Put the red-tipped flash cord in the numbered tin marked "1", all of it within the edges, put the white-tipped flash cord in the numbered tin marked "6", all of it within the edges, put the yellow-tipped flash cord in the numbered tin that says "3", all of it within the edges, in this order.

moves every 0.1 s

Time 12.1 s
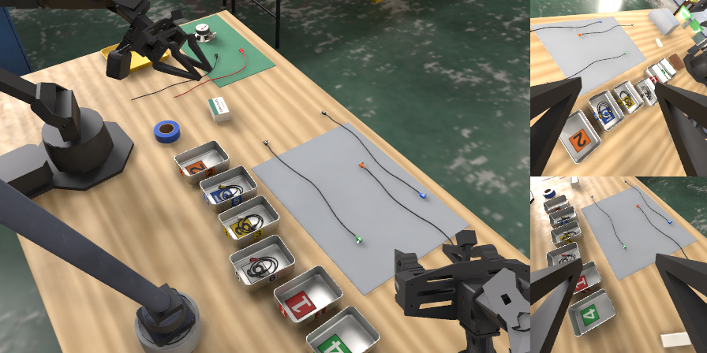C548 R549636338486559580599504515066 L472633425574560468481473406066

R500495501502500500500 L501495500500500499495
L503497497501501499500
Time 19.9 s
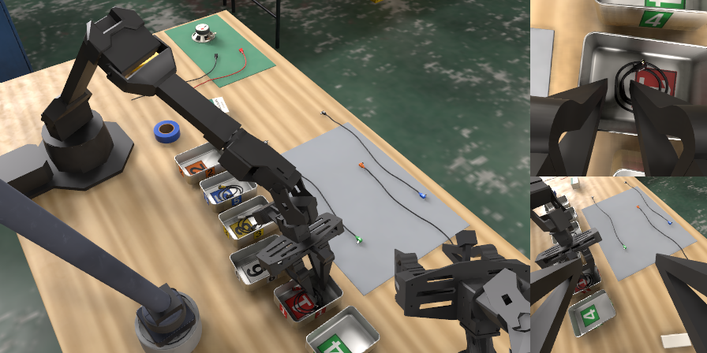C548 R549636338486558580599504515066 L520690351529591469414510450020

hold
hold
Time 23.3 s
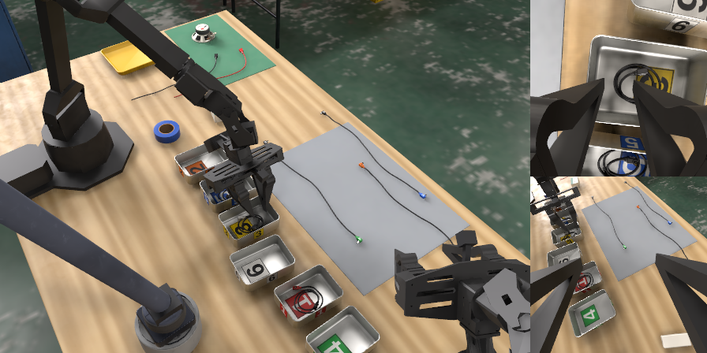C548 R549636338486558580599504515066 L495687392521594475413507451026

L507507497506501501493
hold
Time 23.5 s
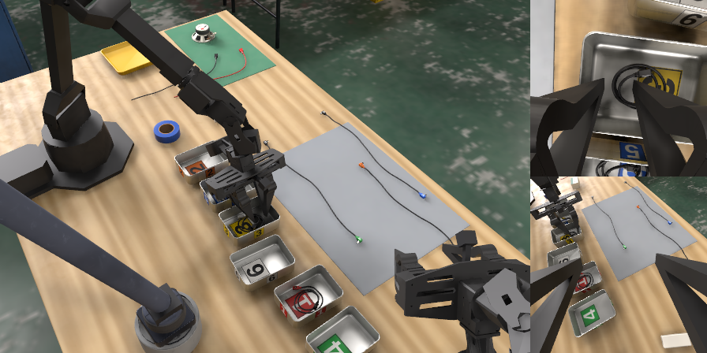C548 R549636338486558580599504515066 L495689391520596478413507452026

L506496499
L504494499500500499482
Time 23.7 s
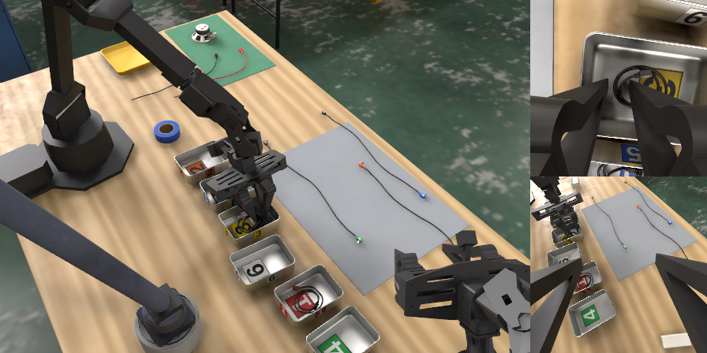C548 R549636338486558580599504515066 L496690391519596480412508453019

L504494499500500499500
hold
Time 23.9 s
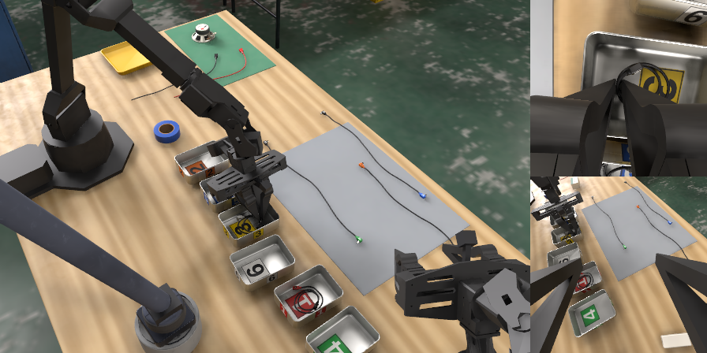C548 R549636338486558580599504515066 L496690391519596480412508453006

hold
hold
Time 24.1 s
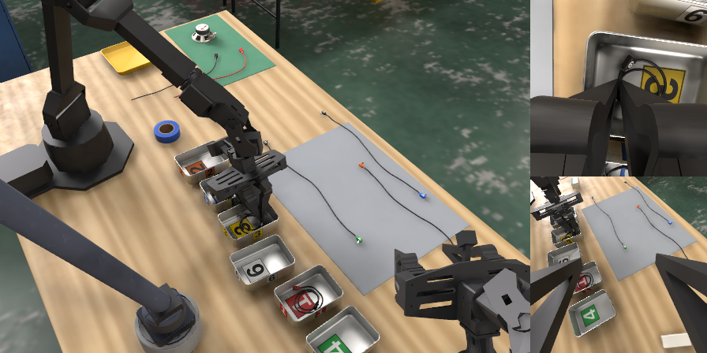C548 R549636338486558580599504515066 L496690391519596481412508453002

hold
hold
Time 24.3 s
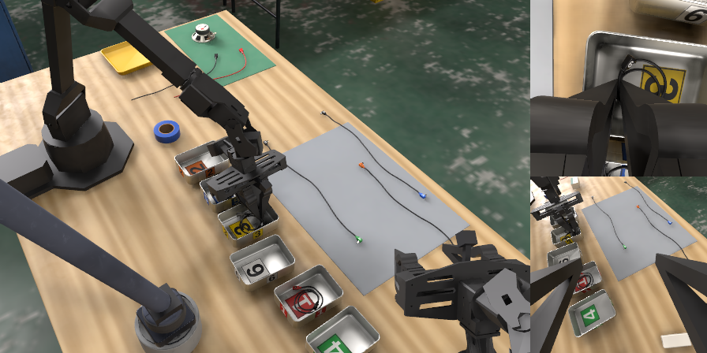C548 R549636338486558580599504515066 L496690391519596481412508453002

L504487498497500497500
L502479498494500496500
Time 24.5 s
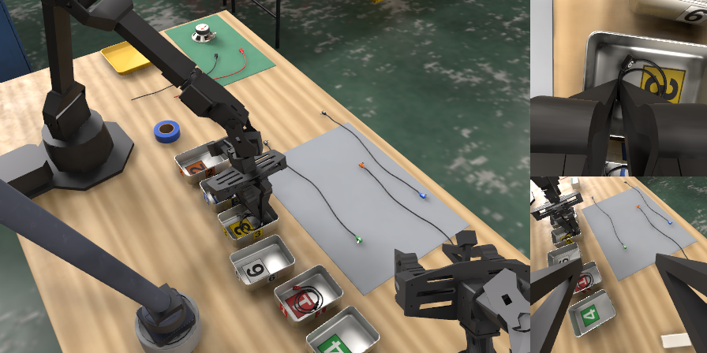C548 R549636338486558580599504515066 L496690391519596481412507453002

L501466498491500493500
L500454498487499491500
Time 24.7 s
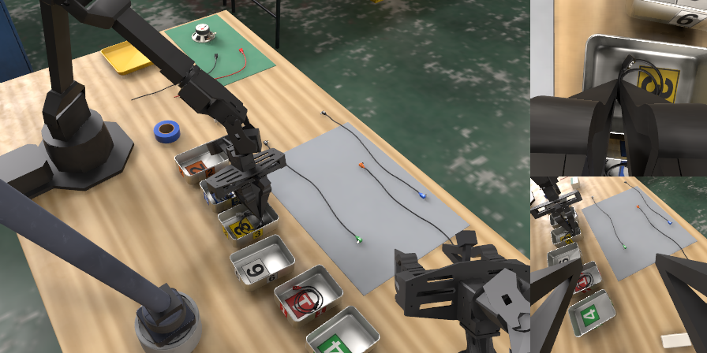C548 R549636338486558580599504515066 L495688391519595477412507453002

L500446495485499489500
L500444490483499489500
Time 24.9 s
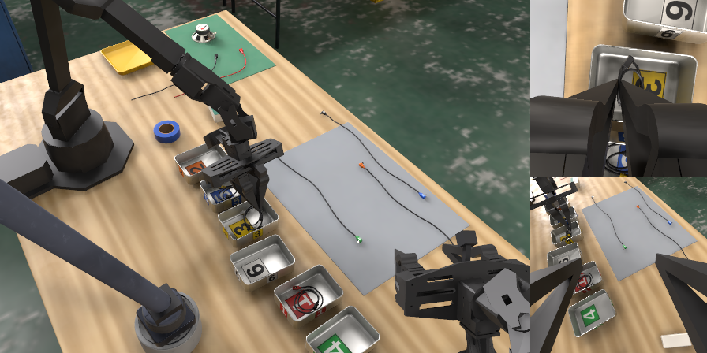C548 R549636338486558580599504515066 L495681391524593471412508453002

L502446477484500489500
L504453463485501489500
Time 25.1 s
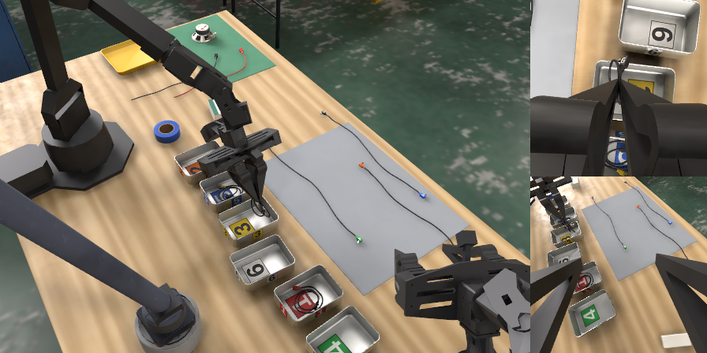C548 R549636338486558580599504515066 L495676389527590465412508453002

L505469449488502492500
L506482440491502494500
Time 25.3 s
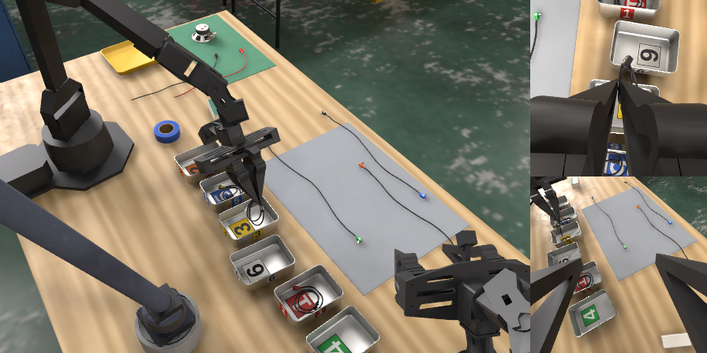C548 R549636338486558580599504515066 L495670382531585457412508453002

L507492441494503495500
L507501449497503497500
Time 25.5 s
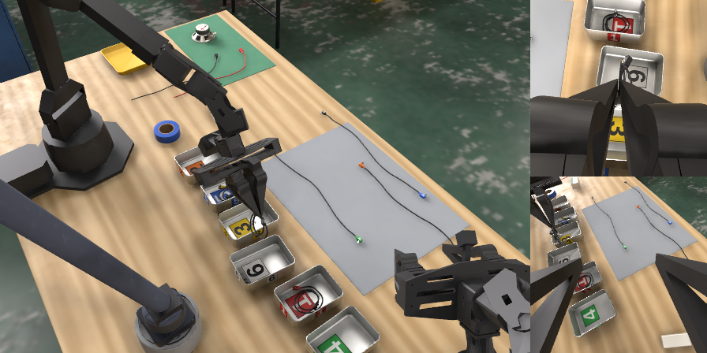C548 R549636338486558580599504515066 L495669373532583454412508453002

L507502462499503497500
L507501475500501497500
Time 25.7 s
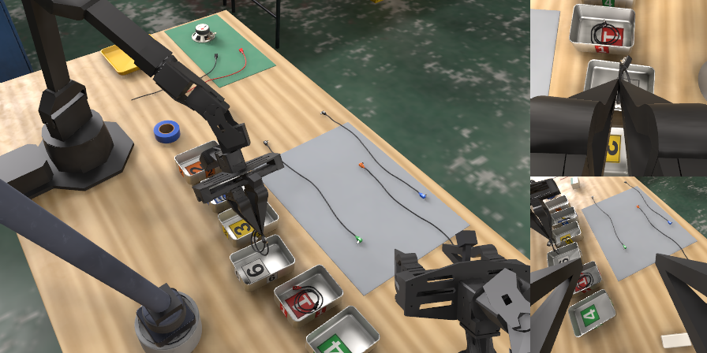C548 R549636338486558580599504515066 L496670367531583453411508455002

L506498486
hold
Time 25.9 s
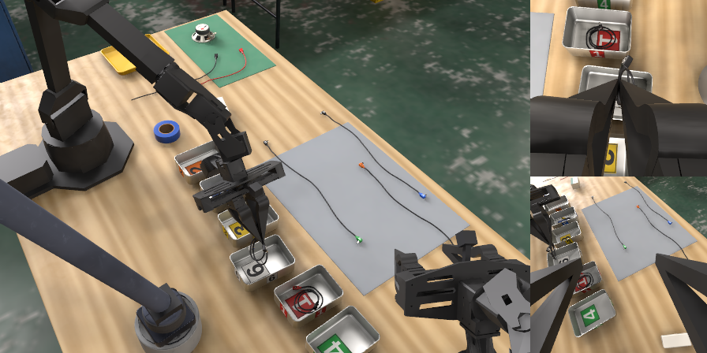C548 R549636338486558580599504515066 L496671364531583454411509455002

hold
hold
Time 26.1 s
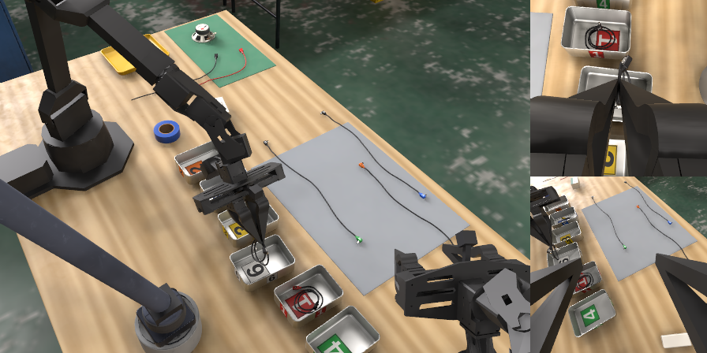C548 R549636338486558580599504515066 L496672363532583454411509456002

L505492496
hold
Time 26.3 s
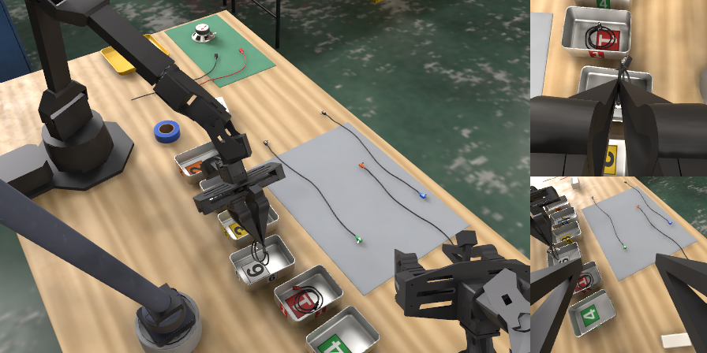C548 R549636338486558580599504515066 L496672363532583454411509456002

hold
L505492496499500498500
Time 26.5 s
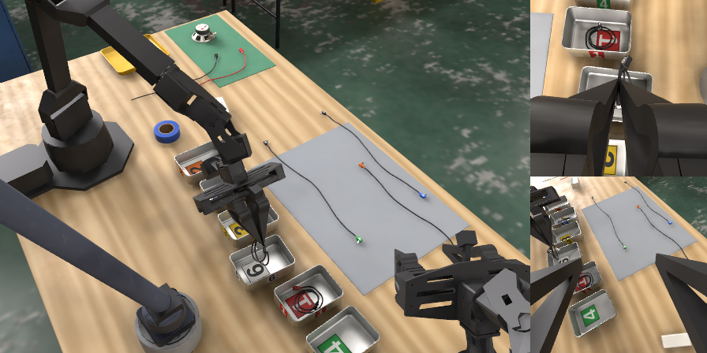C548 R549636338486558580599504515066 L496672363532583454411510456002

L505493496
L504498496500500499500
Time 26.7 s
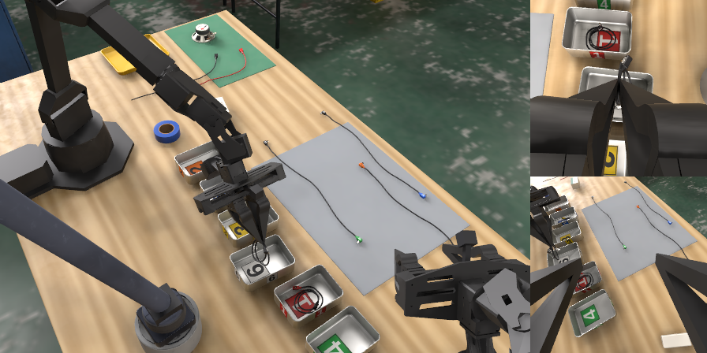C548 R549636338486558580599504515066 L496672363532583454411510456002

L504504496500500500500
L505513497502500501500
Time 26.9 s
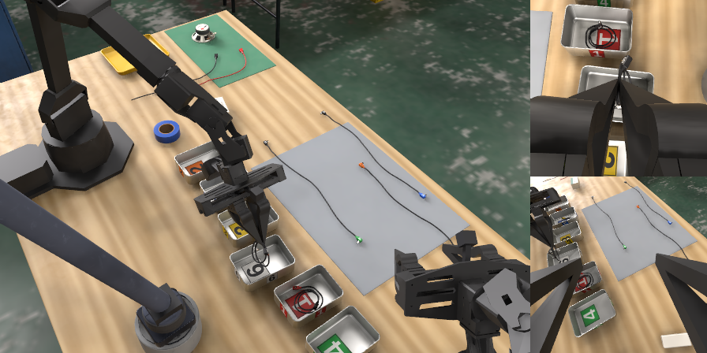C548 R549636338486558580599504515066 L496673363531584455411509456002

L507520498504500501500
L512525502506500502500
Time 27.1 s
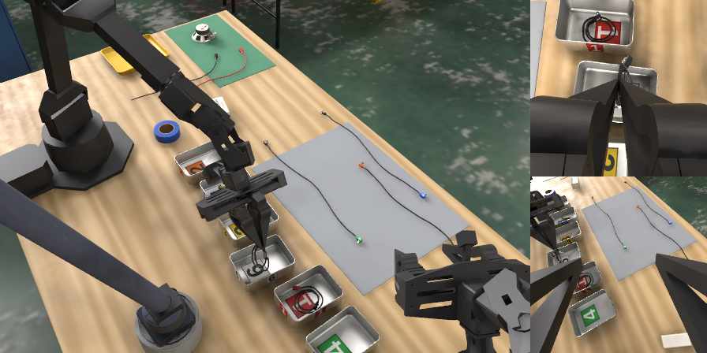C548 R549636338486558580599504515066 L496677364529585457411508456002

L515525505507500502500
L517522506506500502500
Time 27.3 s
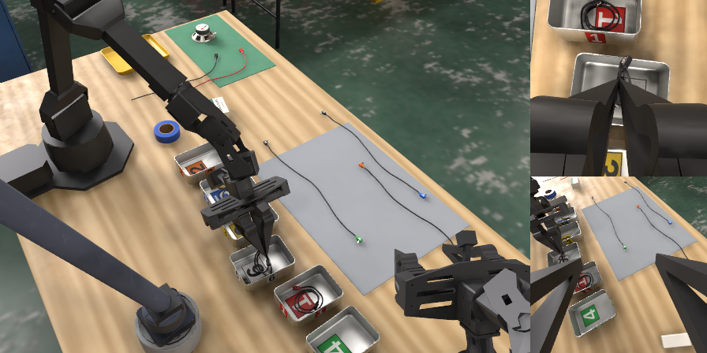C548 R549636338486558580599504515066 L498682364528588460410508456002

L517517507505499501500
L514511504504499500500
